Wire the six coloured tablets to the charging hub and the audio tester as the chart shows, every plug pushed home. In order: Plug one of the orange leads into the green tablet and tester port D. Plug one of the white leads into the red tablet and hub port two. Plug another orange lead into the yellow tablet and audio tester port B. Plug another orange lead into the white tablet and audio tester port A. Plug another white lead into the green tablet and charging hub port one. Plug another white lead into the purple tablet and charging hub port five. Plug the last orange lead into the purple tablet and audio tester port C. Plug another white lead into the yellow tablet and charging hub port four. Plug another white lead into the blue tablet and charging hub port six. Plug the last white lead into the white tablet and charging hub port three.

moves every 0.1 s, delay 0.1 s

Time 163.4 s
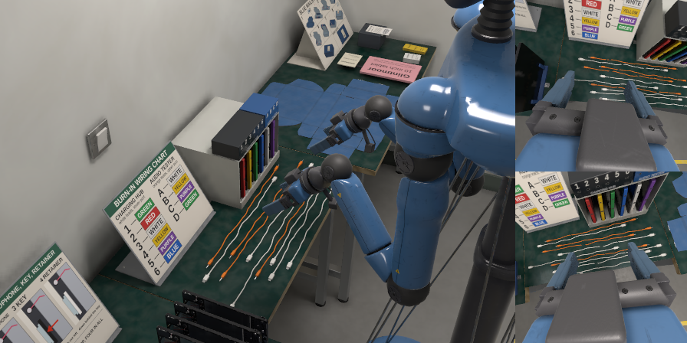C538 R549770640437571533547500589094e647771592 L513770573437571533546500589094e588772496

B509440509
B509443509
B509447508
B508450508
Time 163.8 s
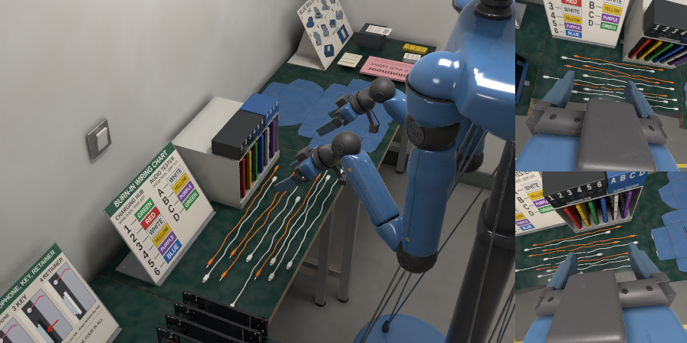C538 R555770663436571531544500590094e654771618 L521770595436571531544500590094e598772521

B507455507
B506461506
B505468505
B504476504
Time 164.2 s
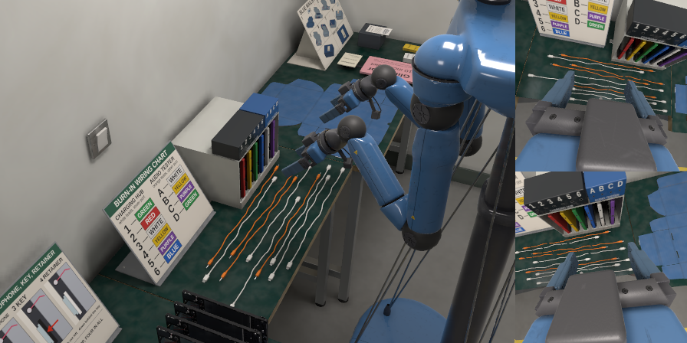C538 R558770680436571529542501591094e659771639 L526770612436571530542500591094e605772540

B503484502
B501491501
hold
hold
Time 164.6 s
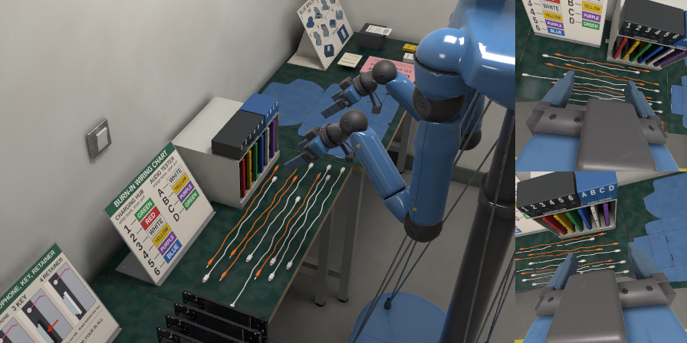C538 R559770686436571529542501591094e661771647 L528770617436571529541500591094e608772547

hold
hold
hold
hold
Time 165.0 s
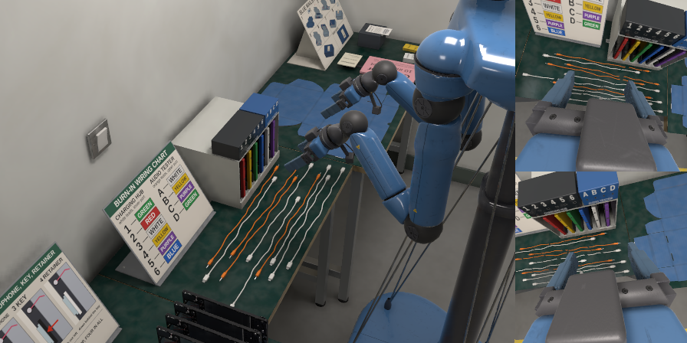C538 R559770685436571529542500591094e661771646 L528770616436571529541500591094e608772547

R500504500e500504500 L500504500e500504500
R500511499e500511500 L500511499e500511500
R500518499e500518500 L500518499e500518500
R500523500e502520499 L500523500e501520499
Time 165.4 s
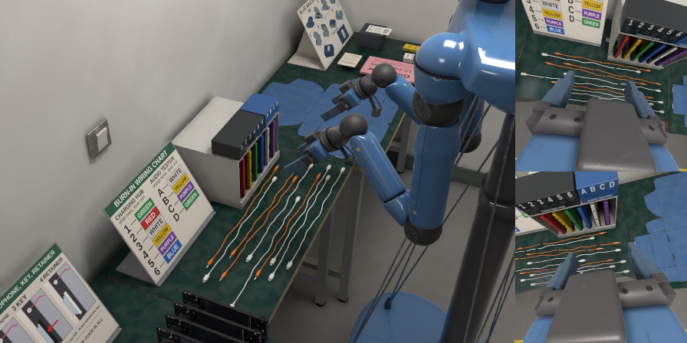C538 R559774685436571529542500591094e661774647 L528774616436571529541500591094e608774547

R500524501e503520499 L500524500e502520498
R500522501e502520499 L500523500e501520498
R500521500e501520500 L500521501e500520499
R500519499e500520500 L500518500e499520501
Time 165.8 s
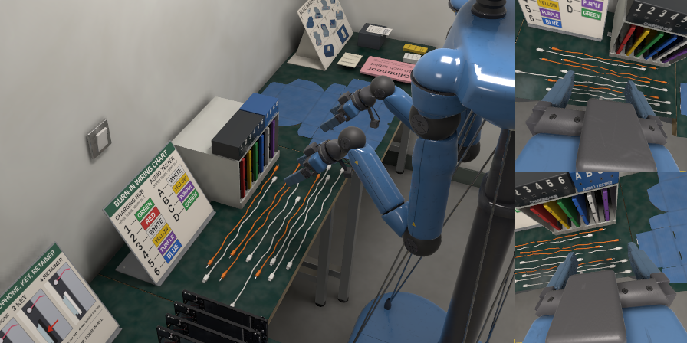C538 R559785685436571529542500591094e662783646 L528785616436571529541500591094e609783546

R500519499e500520500 L500518500e500520500
R500519500e499520500 L500519500e500520500
R500518500e499520500 L500519500e499520501
R500513500e496521501 L500514500e498520503
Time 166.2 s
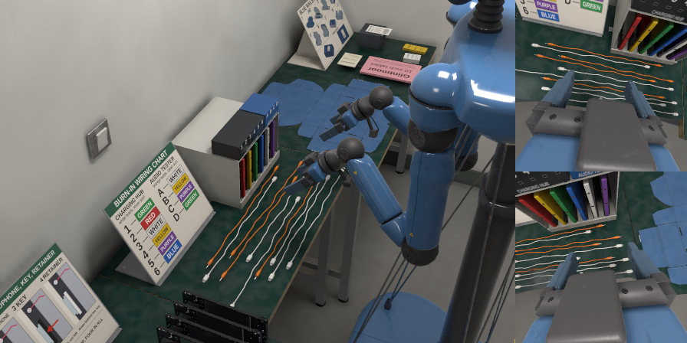C538 R559793685436571529542500591094e662792646 L528794616436571529541500591094e609792546

R500507500e496514501 L500507500e497514503
hold
hold
hold
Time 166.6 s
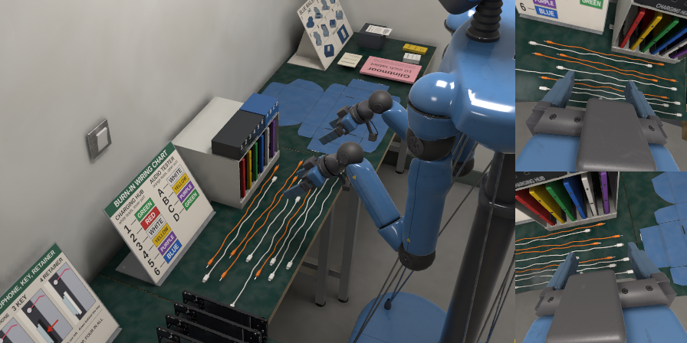C538 R559796685435571529542500591094e661798647 L528796616436571529541500591094e608798547

hold
hold
L500500500
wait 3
R500500501 L499500499500499500500
R496503502500504500500 L493503496500496500500
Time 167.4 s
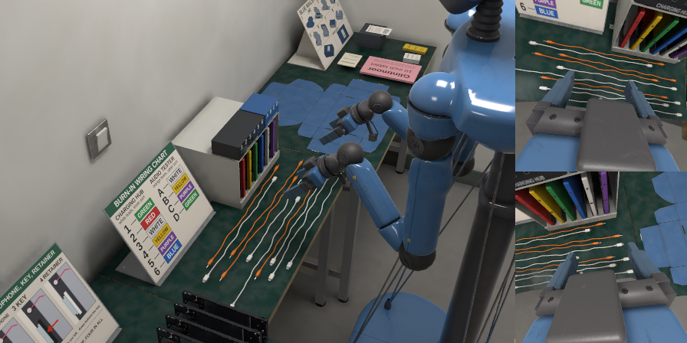C538 R559796685436571529542500591094e661797647 L527796616436571529541500591094e608798547

R492507503500508501500 L486507491500491501500
R488510504501511501500 L479510487501487502500
R485511506501514501500 L475512484501484502500
R483512506501515502500 L474512483500483502500
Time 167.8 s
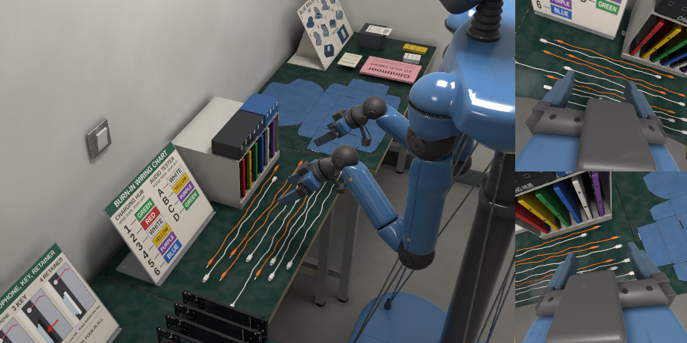C538 R555800687440570538554500584094e659798648 L520800612431569520527500596094e608798548

R484513506501515502500 L474512483500483502500
R484513506501515501500 L474512482500483502500
R484512506501515501500 L474512482500483502500
R485512506502515501500 L474513483500483502500
